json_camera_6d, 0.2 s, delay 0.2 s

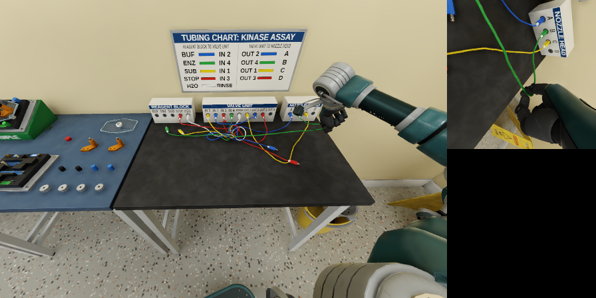R 398 -52 574, 56 79 23, 15 -37 92, 0, tips 33 78 94, 29 111 121, 5 40 64, -10 37 59, -22 37 54. Base. Head -20 46. Camera 536, 0 -69 -72
{"arm": {"position": [0.398, -0.052, 0.574], "rotation": [-0.811, 0.482, 0.331, 0.153, -0.372, 0.916], "gripper": 0.000, "thumb": [0.033, 0.078, 0.094], "index": [0.029, 0.111, 0.121], "middle": [0.005, 0.040, 0.064], "ring": [-0.010, 0.037, 0.059], "little": [-0.022, 0.037, 0.054]}, "base": [0.000, 0.000, 0.000], "head": [-0.351, 0.803]}

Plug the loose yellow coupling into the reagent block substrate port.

{"arm": {"position": [0.409, -0.053, 0.575], "rotation": [-0.811, 0.482, 0.332, 0.153, -0.373, 0.915], "gripper": 0.000, "thumb": [0.033, 0.079, 0.095], "index": [0.029, 0.109, 0.122], "middle": [0.005, 0.040, 0.064], "ring": [-0.010, 0.038, 0.059], "little": [-0.022, 0.037, 0.054]}, "base": [0.000, 0.000, 0.000], "head": [-0.352, 0.803]}
